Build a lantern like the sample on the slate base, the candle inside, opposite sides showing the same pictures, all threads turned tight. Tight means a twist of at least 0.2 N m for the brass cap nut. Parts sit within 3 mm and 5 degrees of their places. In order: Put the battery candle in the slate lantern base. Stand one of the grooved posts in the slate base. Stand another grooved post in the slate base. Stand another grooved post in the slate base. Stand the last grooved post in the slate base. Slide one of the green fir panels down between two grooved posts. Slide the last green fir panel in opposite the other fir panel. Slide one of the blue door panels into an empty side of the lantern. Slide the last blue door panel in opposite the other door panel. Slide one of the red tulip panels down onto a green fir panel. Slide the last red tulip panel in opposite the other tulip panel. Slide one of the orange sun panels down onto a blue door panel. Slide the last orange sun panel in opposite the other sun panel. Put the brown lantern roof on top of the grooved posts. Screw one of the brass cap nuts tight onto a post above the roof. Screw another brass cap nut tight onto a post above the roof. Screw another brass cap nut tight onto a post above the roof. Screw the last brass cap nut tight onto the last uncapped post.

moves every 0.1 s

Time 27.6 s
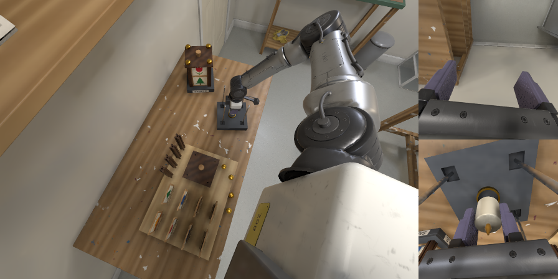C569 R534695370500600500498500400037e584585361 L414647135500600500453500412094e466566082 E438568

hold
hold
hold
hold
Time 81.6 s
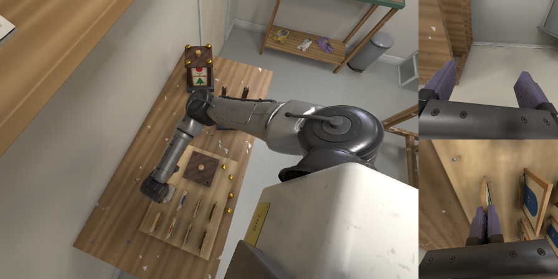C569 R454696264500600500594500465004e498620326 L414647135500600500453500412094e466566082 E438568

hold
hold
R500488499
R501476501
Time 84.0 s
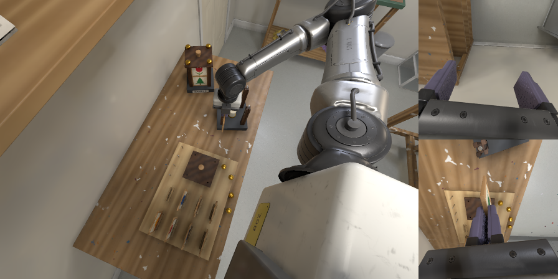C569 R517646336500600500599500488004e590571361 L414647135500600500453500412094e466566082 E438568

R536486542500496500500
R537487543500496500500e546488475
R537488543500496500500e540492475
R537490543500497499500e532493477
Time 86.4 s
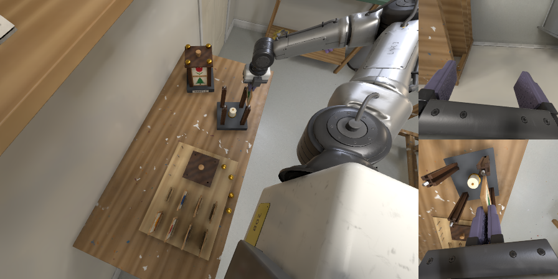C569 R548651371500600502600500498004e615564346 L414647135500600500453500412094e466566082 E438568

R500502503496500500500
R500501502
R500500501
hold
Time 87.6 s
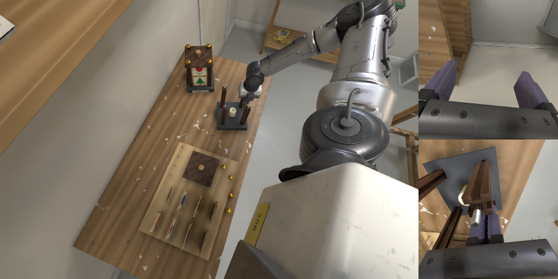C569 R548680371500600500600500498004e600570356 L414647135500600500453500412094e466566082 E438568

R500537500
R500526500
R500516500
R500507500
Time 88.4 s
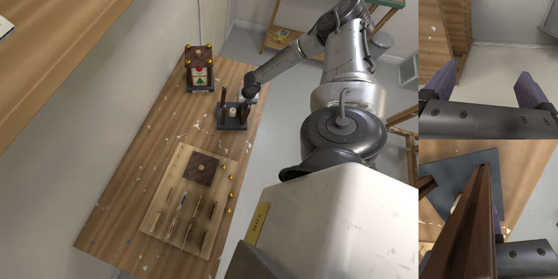C569 R548690371500600500600500498004e591576360 L414647135500600500453500412094e466566082 E438568

hold
hold
hold
hold
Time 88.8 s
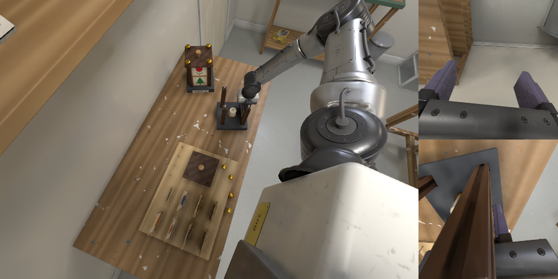C569 R548690371500600500600500498018e591576360 L414647135500600500453500412094e466566082 E438568

hold
hold
R499487501
R499472500500500500506
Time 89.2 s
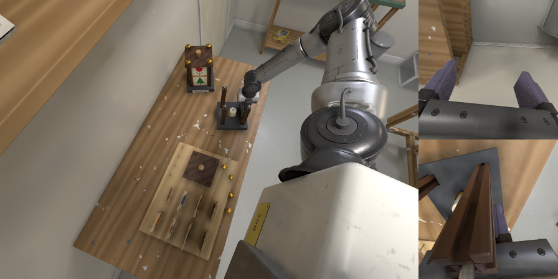C569 R548687371500600500600500498018e592575359 L414647135500600500453500412094e466566082 E438568

R500458499
R499451496e534483483 Le500500499
R497447491e534485480
R494447483e532488481
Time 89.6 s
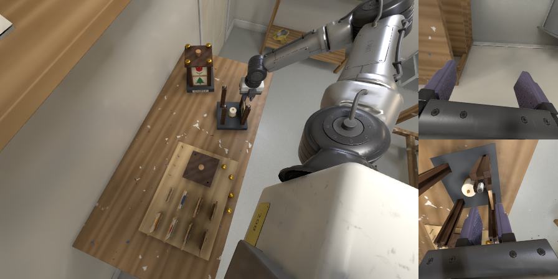C569 R547668370500600500600500498024e605567353 L414646135500600500453500412094e466565082 E438568

R491455473e523493485
R488466464
R486484457
R485501453
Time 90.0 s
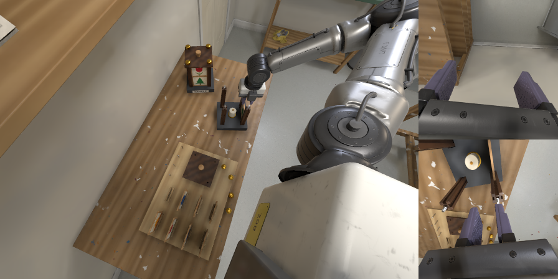C569 R542655354500600500600500498024e612566348 L414647135500600500453500412094e465565083 E438568

R485522456
R487535463
R492538476
R495532485
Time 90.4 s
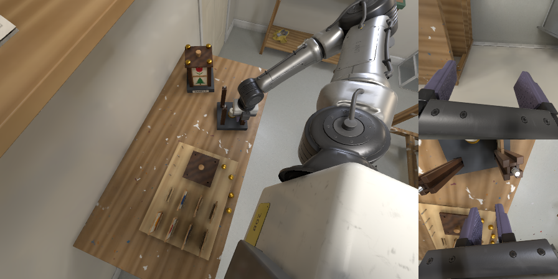C569 R537668341500600500600500498024e600570356 L414647135500600500453500412094e465565083 E438568

R495519482500501500500
R490507470500502500500
R486501457500503500500
R483500449500504500500
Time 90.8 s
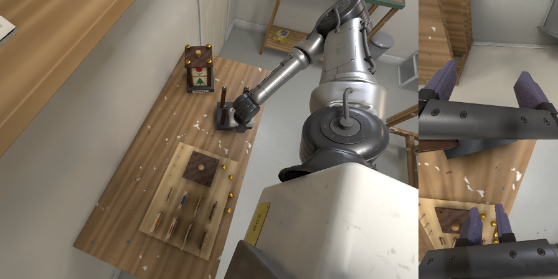C569 R533672327500600500600500495024e590575360 L414647135500600500453500412094e465565083 E438568

R482500445500504500500e454523513
R482500444500504500500e445527511
R481500446500504500500
R482501445499505500500
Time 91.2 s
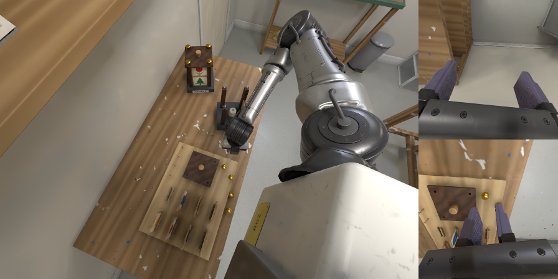C569 R526672307500600501599500490024e569586364 L414647135500600500453500412094e465565082 E438568

R482501445499505500500
R482501444500504500500
R482501445500504500500e436544478
R482502445500504500500e438543471
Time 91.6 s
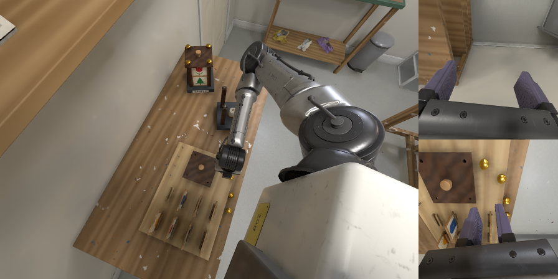C569 R518672281500600500599500483024e543604359 L414647135500600500453500412094e465565083 E438568

R482502445500504500500e443542464
R482503445500504500500e449541458
R482503444499504500500e453538454
R482504445499504500500
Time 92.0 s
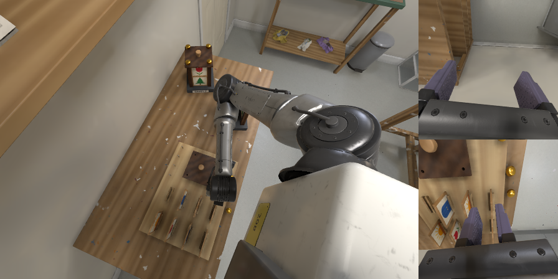C569 R511673261500600500597500478024e521621342 L414647135500600500453500412094e465565083 E438568

R482504445500504500500
R482505445500504500500
R482506445500504500500
R483508446500504500500
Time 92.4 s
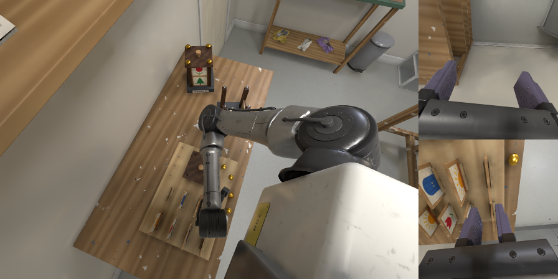C569 R502676235500600501596500471024e507633320 L414647135500600500453500412094e465565083 E438568

R483511446500504500500
R483514449499504500500
R487517461499504501500e491509463
R491518475e496505476
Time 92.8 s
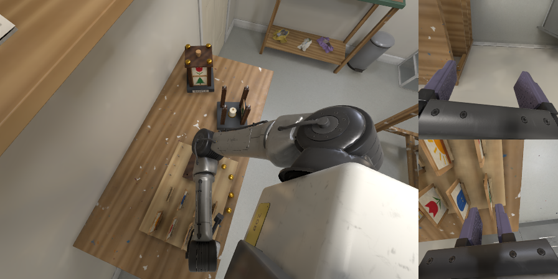C569 R496682217500600500594500466024e501640299 L414647135500600500453500412094e466565083 E438568

R496512489500501500500
R499505497
R500501500
hold
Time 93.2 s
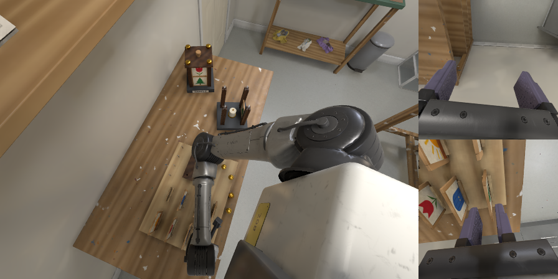C569 R496684215500600500594500465024e501641296 L414647135500600500453500412094e465565083 E438568

R500502500
R500515501
R500528501
R500530501
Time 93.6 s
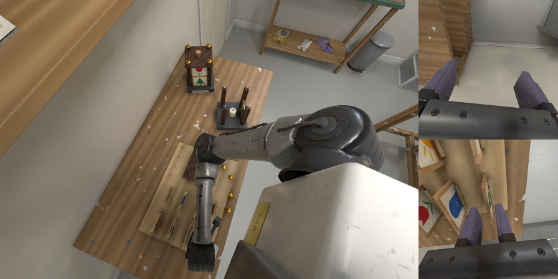C569 R496690215501600500594500465024e503642296 L414647135500600500453500412094e465565083 E438568

R500523500
R500513500
hold
hold
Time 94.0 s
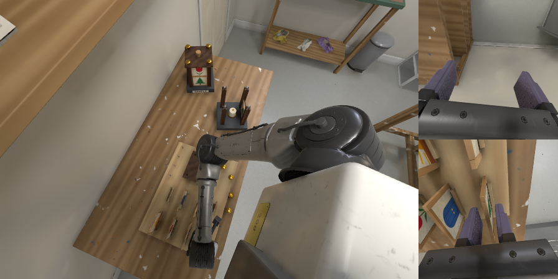C569 R496696215500600500594500466024e505643296 L414647135500600500453500412094e465565083 E438568

R500499500500500501476
hold
R500500500500500500500
hold
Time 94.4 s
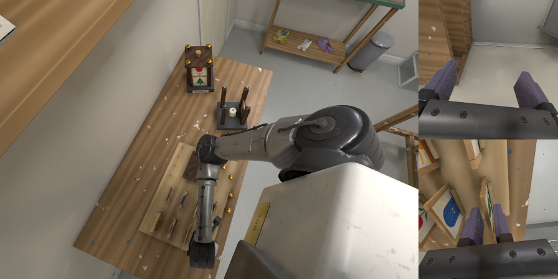C569 R496696215500600500594500465016e505643296 L414647135500600500453500412094e465565083 E438568

hold
hold
hold
hold
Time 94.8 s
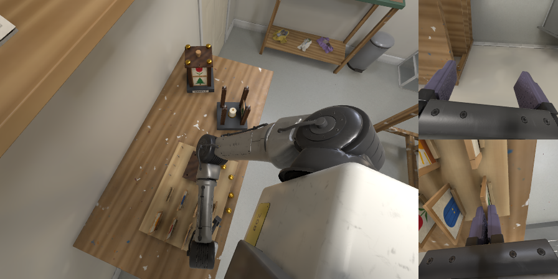C569 R496696215500600500594500465004e505643296 L414647135500600500453500412094e465565083 E438568

hold
hold
Re492495500
Re480486500
